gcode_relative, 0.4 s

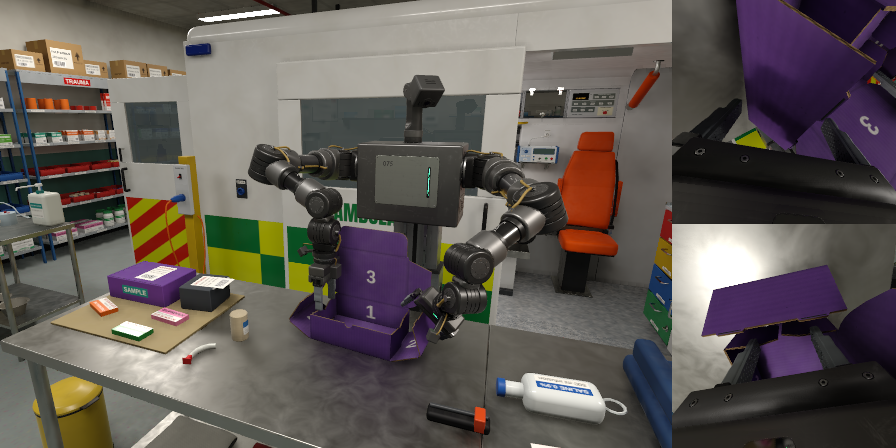R 491 -133 81, 0 0 -100, -100 3 0, 69. L 482 143 74, -55 -53 -65, -3 -76 65, 110. Base. Camera 1427 313 586, -88 -39 -26, -40 92 -1

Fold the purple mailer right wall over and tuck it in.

T1 G91 G1 X0.0 Y0.0 Z0.0 A0.0 B0.0 C0.0 S69.7
T2 G91 G1 X-1.1 Y-19.6 Z18.5 A-1.7 B0.0 C-0.2 S109.5
